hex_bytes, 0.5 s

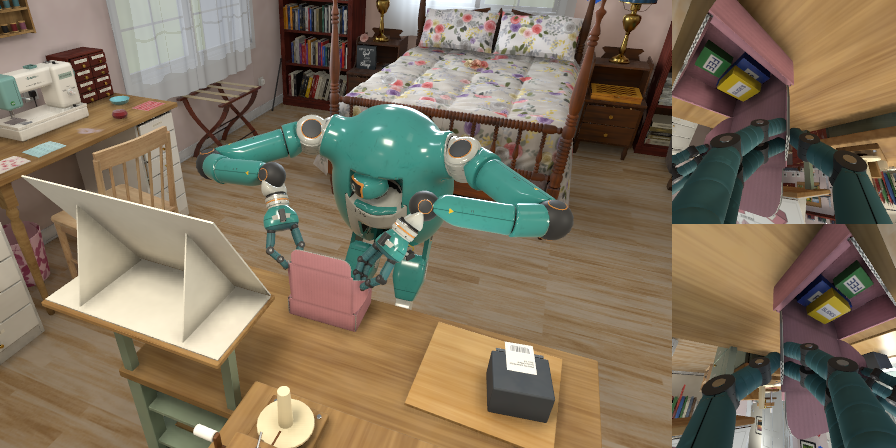R -114 738 1015, 21 73 -65, 95 -1 31, 0, tips 0 -10 145, 12 6 146, -12 5 146. L 70 737 936, -60 74 -29, 42 -1 -91, 0, tips 0 11 145, 12 -5 145, -12 -5 145. Base. Camera 884, 0 52 85, 100 -1 0

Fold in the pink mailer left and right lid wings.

7FE82380A8AD8068B7FF080080080080080080080080F80E7F07DA80875F7FE748FFF8007F28088008167F38007E0810800800800
